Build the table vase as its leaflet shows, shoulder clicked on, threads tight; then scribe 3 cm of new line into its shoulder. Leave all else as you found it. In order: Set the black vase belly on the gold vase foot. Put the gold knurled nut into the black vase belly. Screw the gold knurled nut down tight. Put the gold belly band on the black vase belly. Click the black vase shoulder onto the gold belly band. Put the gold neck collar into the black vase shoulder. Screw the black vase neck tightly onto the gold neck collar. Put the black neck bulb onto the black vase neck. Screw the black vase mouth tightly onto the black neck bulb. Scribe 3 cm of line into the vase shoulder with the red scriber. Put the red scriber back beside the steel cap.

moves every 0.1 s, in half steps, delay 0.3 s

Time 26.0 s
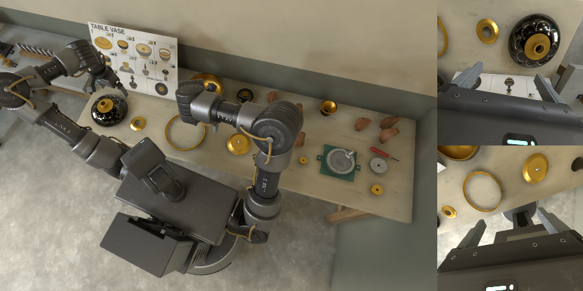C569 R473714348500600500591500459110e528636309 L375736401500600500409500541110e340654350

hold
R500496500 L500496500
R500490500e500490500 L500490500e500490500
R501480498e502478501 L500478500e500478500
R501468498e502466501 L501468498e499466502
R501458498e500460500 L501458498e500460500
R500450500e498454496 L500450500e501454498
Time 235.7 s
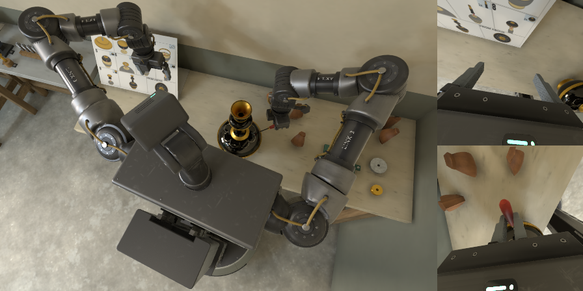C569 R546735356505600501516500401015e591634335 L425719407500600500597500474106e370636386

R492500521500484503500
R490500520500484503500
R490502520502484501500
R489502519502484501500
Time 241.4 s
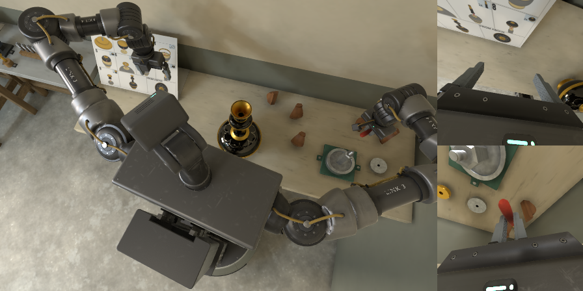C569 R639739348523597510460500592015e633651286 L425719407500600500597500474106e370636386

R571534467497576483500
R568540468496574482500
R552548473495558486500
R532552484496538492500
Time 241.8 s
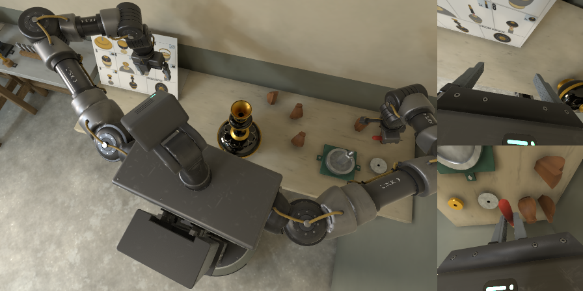C569 R657745341537593491523500597015e630654293 L425719407500600500597500474106e370636386

R516556492498518496500
R505558496500506497500
R500560500
R499558502
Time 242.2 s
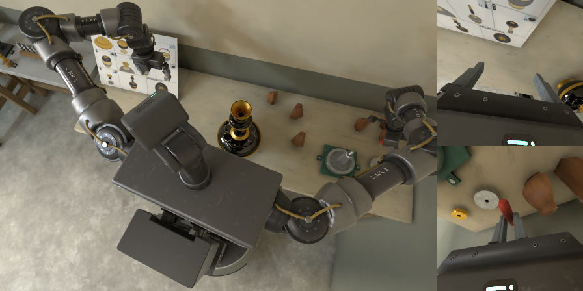C569 R665755337538590477552500585015e626663303 L425719407500600500597500474106e370636386

R499554502
R500546500
R500534500
R500522500
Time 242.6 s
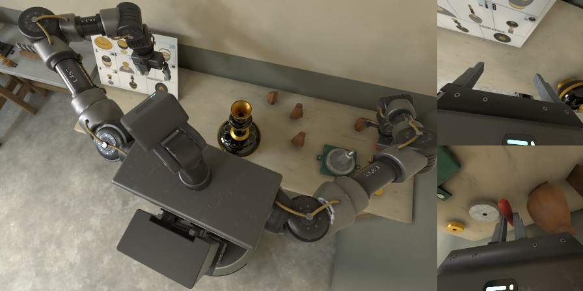C569 R665766337538589476552500585015e625670305 L425719407500600500597500474106e370636386

R498510499
R500504500
R500502500
hold
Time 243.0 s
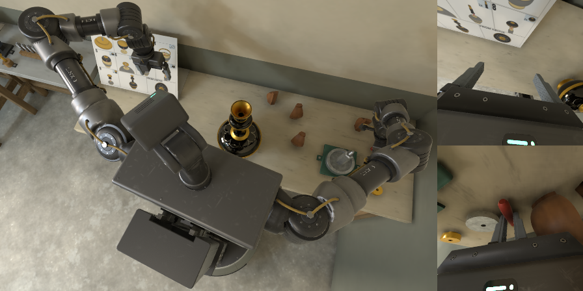C569 R665773337538589477552500585015e623675306 L425719407500600500597500474106e370636386

hold
hold
R501500498500500500511
hold
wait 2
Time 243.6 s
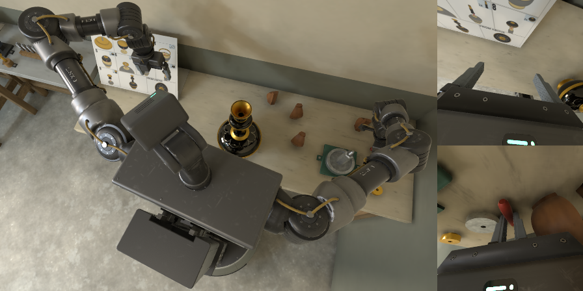C569 R665773337538589477552500585015e623675306 L425719407500600500597500474106e370636386

R500496500
R500492500
R500480500
R498464499
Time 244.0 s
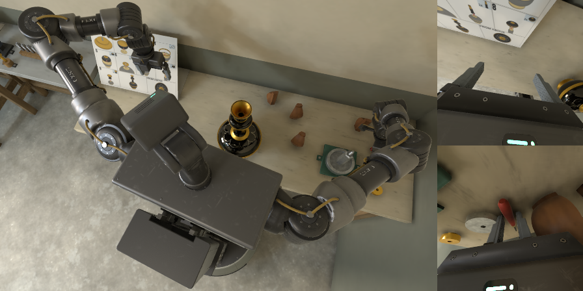C569 R665773337538589477552500585026e623675306 L425719407500600500597500474106e370636386

R500446500
R499434502
R497426500500502503500
R494430501502500507500
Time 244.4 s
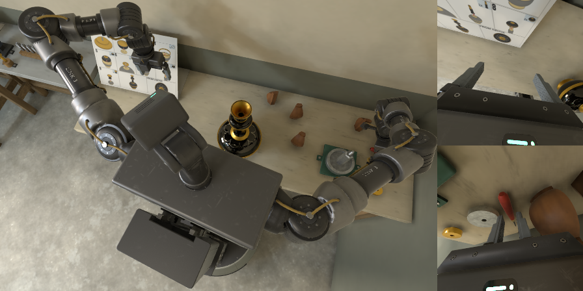C569 R665768337538589477552500585026e624673305 L425719407500600500597500474106e370636386

R491438499506500512500
R487448498511500518500
R483456500515500523500e517464460
R480460500516500526500e514458461
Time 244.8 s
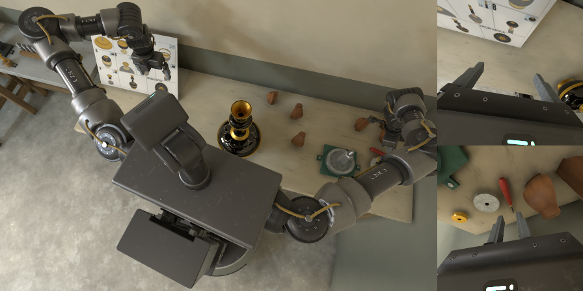C569 R664753337536591478552500585026e627664301 L425719407500600500597500474106e370636386

R479462502517500527500e513466458
R477462501517500527500e513474455
R480464500516500526540e510478463
R483470500512500524540
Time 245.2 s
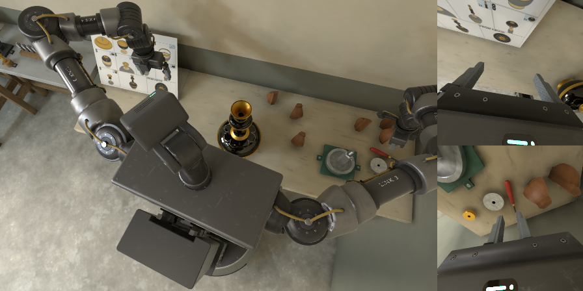C569 R661744337520597488552500585026e631655293 L425719407500600500597500474106e370636386

R487480501510500517540
R493486502507500510540
R497494500504500505540
R500498500500500503537
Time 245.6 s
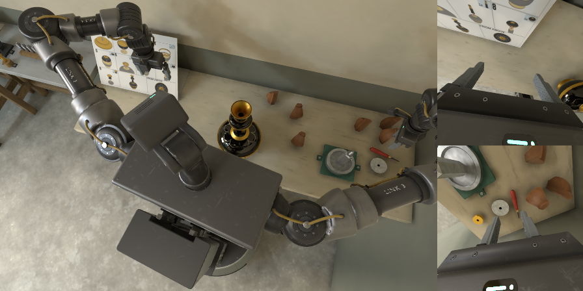C569 R657738337503600498552500585051e633651285 L425719407500600500597500474106e370636386

hold
hold
hold
R498500499
